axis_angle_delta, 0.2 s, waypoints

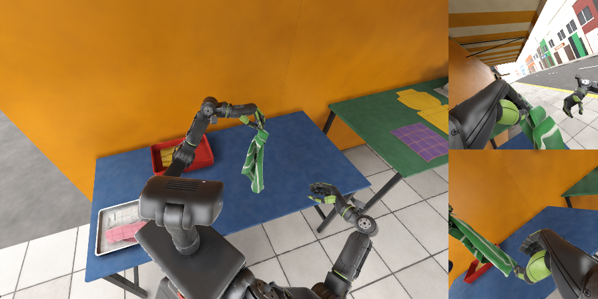R 541 -171 1103, -29 90 -33, 95 30 0, 32, tips 15 24 124, 21 70 125, 4 70 125, -13 71 121, -28 73 109. L 524 110 1322, 26 -66 -71, -54 51 -67, 0, tips 12 -40 125, 21 -45 124, 4 -49 126, -13 -47 122, -27 -49 109. Base. Camera -55 -211 1909, 50 45 -74, 66 -75 -2

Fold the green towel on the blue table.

right position: 0.0 0.0 0.0; gripper: 3.2; thumb: 0.0 0.1 0.0; index: 0.0 0.0 0.0; middle: 0.0 0.0 0.0; ring: 0.0 0.0 0.0; little: 0.0 0.0 0.0
left position: 0.1 0.1 0.0; rotation: -0.38 -0.71 0.59 6.8; thumb: 0.7 -3.1 -1.4; index: -0.2 1.4 -0.6; middle: 0.2 1.0 -0.5; ring: 0.0 -0.1 0.0; little: 0.0 -0.1 0.0
base: 0.0 0.0 0.0
